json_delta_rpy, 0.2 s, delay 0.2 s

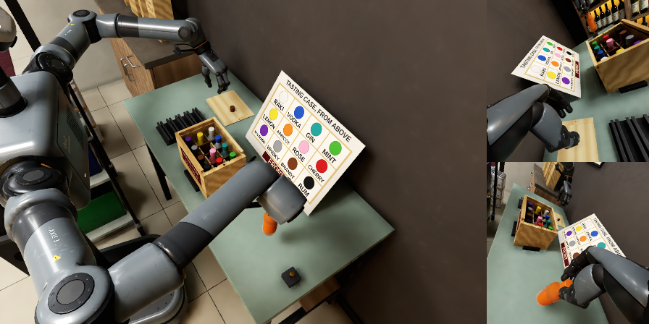R 555 -281 221, 1 0 -100, 44 90 1, 11, tips 17 32 123, 24 58 124, 6 60 125, -13 41 58. L 579 323 164, -1 0 -100, -57 82 0, 38, tips 16 -20 124, 26 -74 124, 6 -74 124, -13 -40 66. Base. Camera 347 -656 911, 21 60 -77, 94 -34 -1

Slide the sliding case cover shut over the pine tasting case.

{"right": {"position": {"x": -10.5, "y": 43.3, "z": 14.9}, "grip": 0.00, "ring": {"ring_x": -0.1, "ring_y": 1.0, "ring_z": -1.5}}, "left": {"position": {"x": 23.8, "y": 5.6, "z": -33.4}, "rotation": {"roll": 0.2, "pitch": 0.2, "yaw": -3.0}}}
